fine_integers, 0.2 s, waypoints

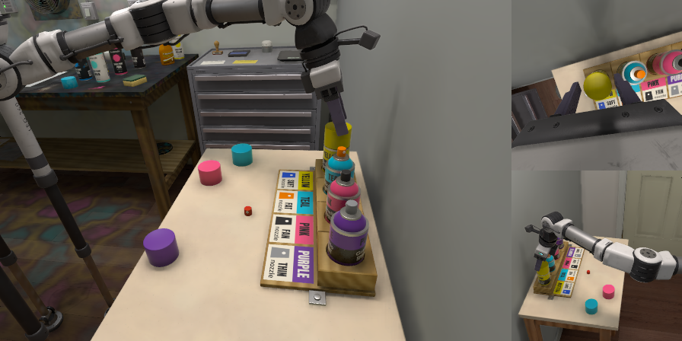R 956 -163 1001, 32 -9 -94, -26 -96 0, 62. Camera 766 -722 1248, 3 85 -52, 100 -6 -6
95566,-16291,100089,30238,-4048,5210,6167

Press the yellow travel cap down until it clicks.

95665,-16284,100788,30243,-4049,5224,6167
